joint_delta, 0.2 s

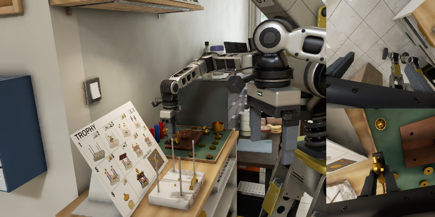R joints 88 67 -102 107 85 -77 77, 412 -320 105, 0 0 -100, -60 -80 0, 17. L joints 136 77 -116 117 -72 103 -140, 342 344 305, 0 0 -100, 0 -100 0, 110. Torso joints 437. Base. Camera 629 843 535, -15 -96 -25, -98 17 -6

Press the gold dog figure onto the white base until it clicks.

R525470515516518466452483 L498502499502497497500500 T502 B500500500
